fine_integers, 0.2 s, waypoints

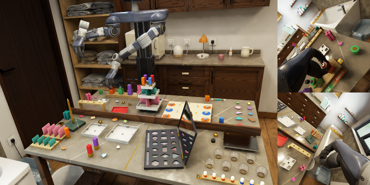R 584 -241 379, 5 0 -100, 100 0 5, 5, tips 14 36 125, 24 56 126, 7 57 126, -10 42 60, -22 40 55. L 445 -114 89, 2 5 -100, -95 30 -1, 17, tips 15 -32 124, 23 -63 125, 6 -66 125, -10 -40 58, -21 -40 52. Base. Camera 1916 733 752, -85 -35 -40, -34 93 -9
58397,-24074,37917,21990,21924,529,496,1414,3641,12501,2406,5551,12632,687,5722,12589,-973,4182,5997,-2171,4018,5459,44485,-11356,8857,-18331,24973,392,1730,1517,-3222,12415,2346,-6343,12529,602,-6560,12530,-954,-4045,5782,-2092,-3996,5224,0,0,0

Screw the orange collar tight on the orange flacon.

58380,-24079,37961,21987,21920,523,0,1548,4278,12342,2288,5070,12478,681,5557,12527,-984,4197,5937,-2073,4016,5432,44385,-11443,8834,-12074,28565,297,274,1653,-4813,11893,2230,-5457,12265,602,-5656,12131,-1052,-4126,5625,-2050,-3998,5221,19,18,2
